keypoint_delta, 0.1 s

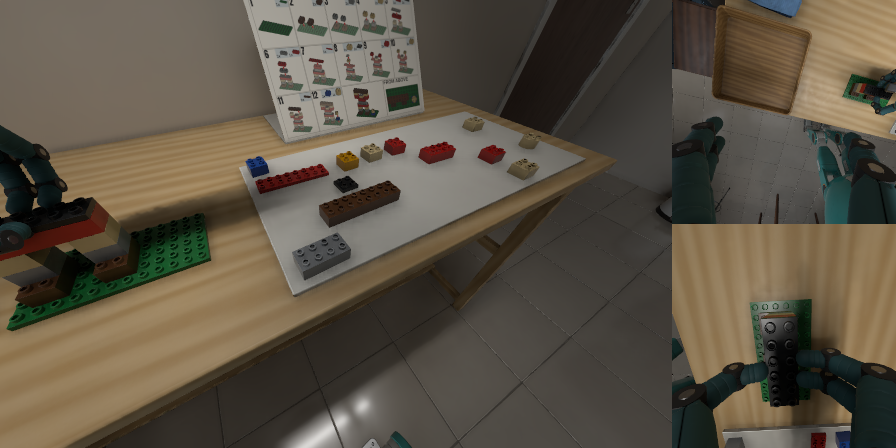R -297 159 155, -1 100 0, -46 0 89, 26, tips 0 -23 128, 12 19 129, -12 19 129. L -521 -123 -72, 0 100 0, 78 0 63, 126, tips 0 75 145, 12 -74 147, -12 -74 147. Base. Head -39 46. Camera 1001, 0 72 70, 100 0 0

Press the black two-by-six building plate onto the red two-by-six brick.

R502517501495499513509500486t500517492i500486495m500486495 L499500501 B500500500 E501500
